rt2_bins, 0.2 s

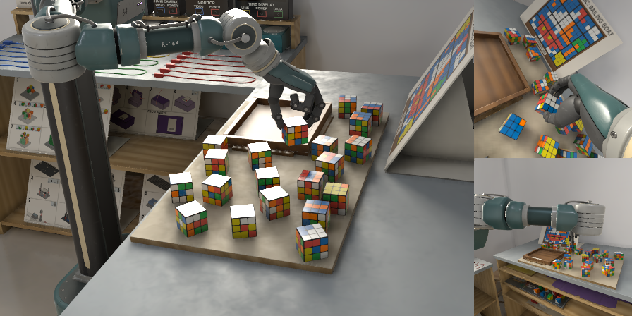R 584 -220 120, -1 0 -100, 83 56 -1, 38, tips 15 21 124, 24 73 125, 6 74 125, -10 40 58, -21 39 53. Base. Camera 942 -1360 657, -35 82 -46, 93 36 -6

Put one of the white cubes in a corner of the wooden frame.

0 119 158 128 128 128 85 195 128 128 128 128 128 128 128 128 128 128 128 127 128 129 127 128 128 128
